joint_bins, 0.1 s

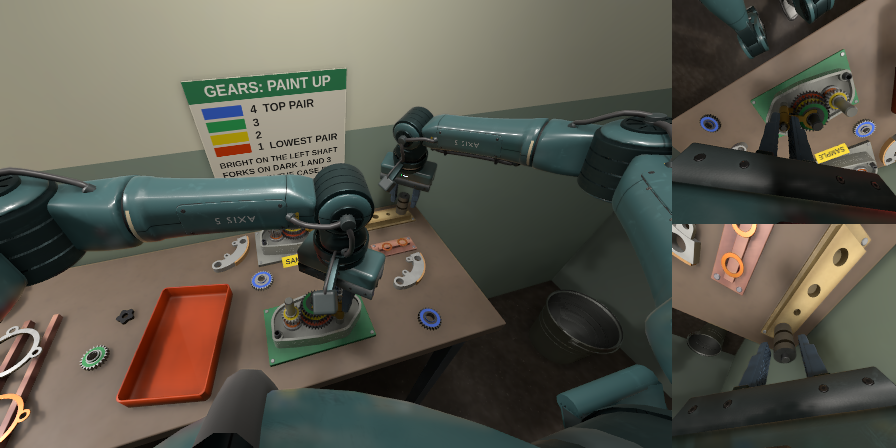R joints 88 44 -101 74 -102 74 -104, 587 -333 63, 17 -16 -97, 68 73 0, 39. L joints 87 -1 -93 97 -94 87 -124, 340 -95 97, 0 0 -100, 66 75 0, 14. Torso joints 352. Base. Camera 109 -22 497, 70 -20 -69, -27 -96 0

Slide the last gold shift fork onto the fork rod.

128 128 128 128 128 128 128 91 128 128 128 128 128 128 128 0 128 128 128 128
